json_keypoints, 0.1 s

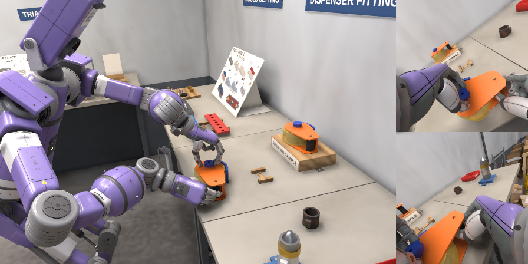R 589 -145 824, 66 52 -55, 62 -78 0, 8, tips 15 30 124, 15 61 125, 7 45 62, -10 43 56. L 571 -56 876, 0 0 -100, -96 -27 0, 34, tips 14 -22 124, 24 -71 125, 7 -72 126, -10 -40 66. Camera 606 -928 1390, -6 91 -42, 100 3 -8
{"right": {"points": [510.2, -207.0, 889.6, 580.3, -133.8, 823.9, 597.6, -155.7, 823.9], "thumb": [15.2, 30.3, 124.1], "index": [15.4, 61.5, 125.3], "middle": [6.6, 44.9, 62.3], "ring": [-10.0, 42.8, 56.0]}, "left": {"points": [570.6, -56.3, 996.3, 544.5, -63.3, 876.2, 596.9, -48.7, 876.3], "thumb": [14.4, -22.1, 124.2], "index": [23.6, -71.1, 125.1], "middle": [6.6, -71.9, 125.6], "ring": [-10.0, -40.4, 65.9]}}

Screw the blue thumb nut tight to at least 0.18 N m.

{"right": {"points": [510.2, -207.1, 889.7, 582.8, -137.0, 823.9, 595.2, -152.7, 824.0], "thumb": [17.9, 52.6, 116.4], "index": [18.9, 40.4, 117.2], "middle": [6.6, 45.0, 62.4], "ring": [-9.9, 42.8, 55.9]}, "left": {"points": [570.3, -56.9, 996.2, 548.7, -62.6, 876.2, 592.0, -50.8, 876.3], "thumb": [15.4, -27.1, 124.2], "index": [23.6, -67.1, 125.1], "middle": [6.6, -66.9, 124.6], "ring": [-10.2, -40.6, 65.8]}}
